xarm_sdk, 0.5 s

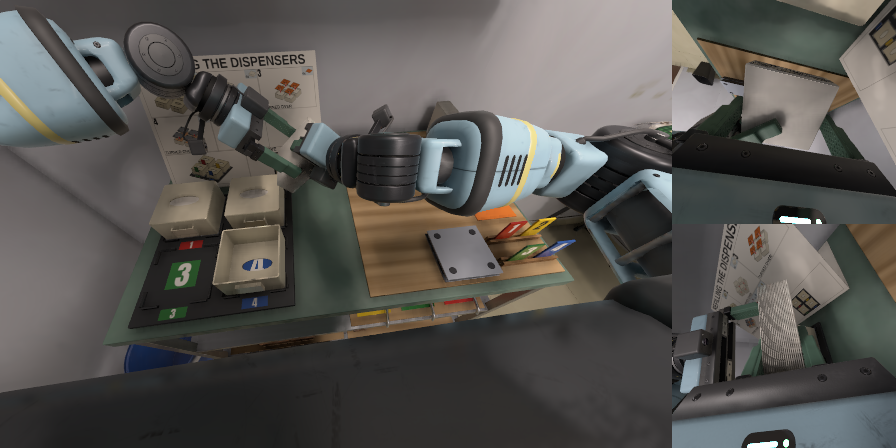R 540 -4 1033, 77 44 -45, -1 -71 -71, 38. L 553 23 1033, 0 -70 -71, 100 -1 0, 104. Base. Head -8 55. Camera 185 -10 1301, 57 -8 -82, -14 -99 0
right.set_servo_cartesian([539.7, -4.3, 1032.9, -122.6, -33.0, -41.1])
right.set_gripper_position(291)
left.set_servo_cartesian([552.7, 23.2, 1032.8, 179.9, 44.8, 89.5])
left.set_gripper_position(804)
base.move(0.0, 0.0, 0.0)
head.move(-7.9, 54.9)

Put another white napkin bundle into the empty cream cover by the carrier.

right.set_servo_cartesian([539.6, -4.3, 1033.0, -122.6, -33.0, -41.1])
right.set_gripper_position(266)
left.set_servo_cartesian([552.9, 23.1, 1032.9, 179.8, 44.8, 89.5])
left.set_gripper_position(600)
